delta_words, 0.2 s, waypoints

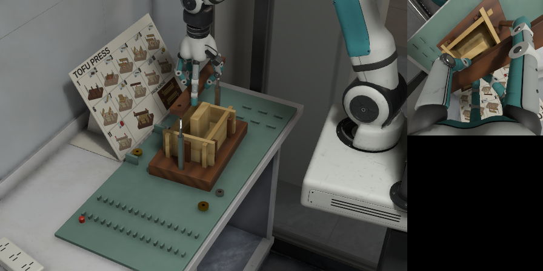R -13 934 1453, 0 100 1, -92 -1 40, 32, tips 0 -26 146, 96 -32 142, 12 19 145, -12 20 145, -90 -29 144. Base. Camera 1960, 0 61 79, 100 0 0

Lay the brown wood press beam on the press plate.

R right 3 down 11 near 1 tipaway 0 close 15t500528483i500500500m495477488r505477488l500500500 B500500500
